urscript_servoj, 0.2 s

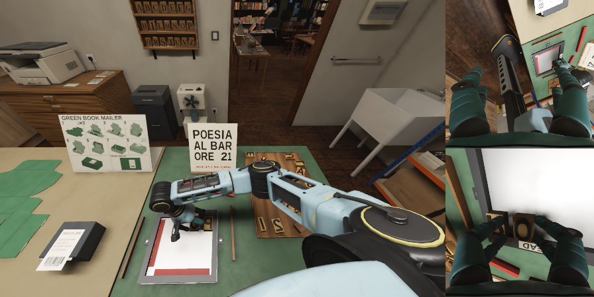R joints 56 9 -86 86 60 -103 11, 366 -22 39, -13 -27 -95, 40 87 -30, 45, tips 19 -30 130, 19 31 131, -19 31 131, -19 -31 131. L joints 95 119 -71 117 -57 109 -35, 245 435 348, 0 -39 -92, 72 -64 27, 112, tips 19 66 131, 19 -66 131, -19 -66 131, -19 66 131. Torso joints 801. Base. Camera 127 -30 654, 65 -30 -70, -42 -91 0
servoj([0.9803, 0.1655, -1.5034, 1.5030, 1.0530, -1.7926, 0.2006]) # right
rq_move(152) # right
set_thumb([0.019, -0.030, 0.130]) # right
set_index([0.019, 0.031, 0.131]) # right
set_middle([-0.019, 0.031, 0.131]) # right
set_ring([-0.019, -0.031, 0.131]) # right
servoj([1.6503, 2.0724, -1.2424, 2.0506, -0.9896, 1.9103, -0.6189]) # left
rq_move(0) # left
set_thumb([0.019, 0.066, 0.131]) # left
set_index([0.019, -0.066, 0.131]) # left
set_middle([-0.019, -0.066, 0.131]) # left
set_ring([-0.019, 0.066, 0.131]) # left
set_torso([0.801])
set_base([0.000, 0.000, 0.0000])

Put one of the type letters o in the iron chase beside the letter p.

servoj([0.9712, 0.2150, -1.5056, 1.5633, 1.0496, -1.7972, 0.2123]) # right
rq_move(150) # right
set_thumb([0.019, -0.031, 0.130]) # right
servoj([1.6501, 2.0722, -1.2434, 2.0488, -0.9899, 1.9103, -0.6208]) # left
set_base([0.000, 0.000, 0.0001])
